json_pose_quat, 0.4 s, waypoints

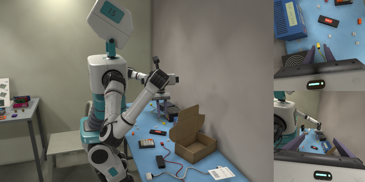R 263 -321 466, 33 89 -32, 94 -33 5, 128. L 439 97 62, -4 -39 -92, -99 10 0, 38. Base. Camera -100 -1320 784, 23 92 -33, 97 -25 -2
{"right": {"position": [0.263, -0.321, 0.466], "rotation": [0.321, -0.654, -0.480, -0.489], "gripper": 0.128}, "left": {"position": [0.439, 0.097, 0.062], "rotation": [0.150, 0.656, -0.728, 0.133], "gripper": 0.038}, "base": [0.000, 0.000, 0.000]}

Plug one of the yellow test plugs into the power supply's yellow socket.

{"right": {"position": [0.263, -0.322, 0.466]}, "left": {"position": [0.445, 0.093, 0.016], "rotation": [0.145, 0.676, -0.709, 0.137]}}
